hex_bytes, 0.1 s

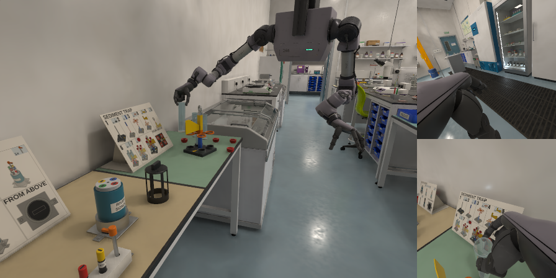R -152 211 1379, 3 82 -57, -100 5 1, 20, tips 14 21 124, 22 68 125, 5 43 65, -12 41 57, -27 39 53. L 611 353 1032, -15 89 -43, -70 21 68, 96, tips 15 12 123, 26 -105 124, 5 -106 125, -16 -106 122, -40 -102 103. Base. Camera 1284, 0 29 96, 100 0 0

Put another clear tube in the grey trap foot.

88879481586B7ED753F0D80080080080080080080080D7ED7FE80C7FA7FD80C7EB800800800800800800000800800800800800800800800800800800800800800800800800800
